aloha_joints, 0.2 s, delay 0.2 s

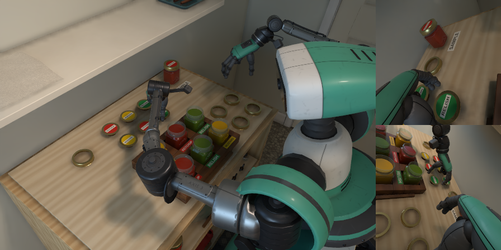R joints 85 94 -53 115 113 -70 -23, 464 -333 187, 0 0 -100, 70 71 0, 89, tips 15 -6 125, 24 99 126, 6 99 126, -10 40 66, -22 39 59. L joints 94 11 -78 67 68 -55 12, 659 -91 56, 3 -3 -100, -71 71 -5, 82, tips 15 2 124, 24 -95 125, 6 -96 126, -10 -41 66, -21 -39 59. Torso joints 136. Base. Camera 76 574 812, 41 -60 -69, -81 -59 4
[1.643, 0.197, -1.368, 1.178, 1.193, -0.956, 0.203, 0.85, 0.015, 0.002, 0.124, 0.024, -0.095, 0.125, 0.006, -0.096, 0.126, -0.010, -0.041, 0.066, -0.021, -0.039, 0.059, 1.475, 1.644, -0.917, 2.014, 1.970, -1.213, -0.409, 0.93, 0.015, -0.006, 0.125, 0.024, 0.099, 0.126, 0.006, 0.099, 0.126, -0.010, 0.040, 0.066, -0.022, 0.039, 0.059, 0.136, 0.000, 0.000, 0.000]

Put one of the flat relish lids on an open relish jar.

[1.638, 0.193, -1.409, 1.165, 1.198, -0.914, 0.210, 0.78, 0.015, -0.003, 0.124, 0.024, -0.091, 0.125, 0.006, -0.092, 0.126, -0.010, -0.041, 0.065, -0.021, -0.039, 0.058, 1.477, 1.645, -0.916, 2.015, 1.972, -1.215, -0.408, 0.93, 0.015, -0.005, 0.125, 0.024, 0.099, 0.126, 0.006, 0.099, 0.126, -0.010, 0.040, 0.066, -0.021, 0.039, 0.059, 0.135, 0.000, 0.000, 0.000]
